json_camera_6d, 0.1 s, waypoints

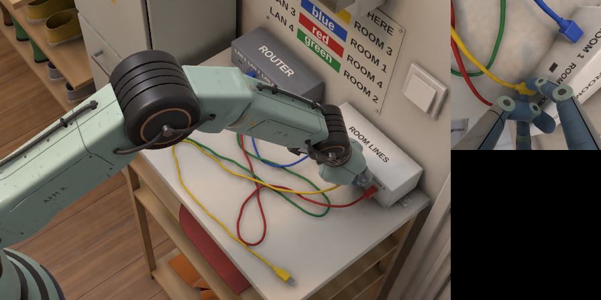R 249 53 1318, 33 33 88, 72 -69 -2, 20, tips 0 28 102, 13 1 147, -13 1 147. Base. Camera 1149, 0 -58 -82
{"arm": {"position": [0.249, 0.053, 1.318], "rotation": [-0.606, -0.645, 0.466, 0.722, -0.691, -0.018], "gripper": 0.020, "thumb": [0.000, 0.028, 0.102], "index": [0.013, 0.001, 0.147], "middle": [-0.013, 0.001, 0.147]}, "base": [0.000, 0.000, 0.000]}

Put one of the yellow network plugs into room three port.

{"arm": {"position": [0.250, 0.053, 1.319], "rotation": [-0.608, -0.650, 0.456, 0.722, -0.691, -0.023], "gripper": 0.006, "thumb": [0.000, 0.028, 0.102], "index": [0.003, 0.002, 0.142], "middle": [-0.002, 0.003, 0.143]}, "base": [0.000, -0.001, 0.000]}
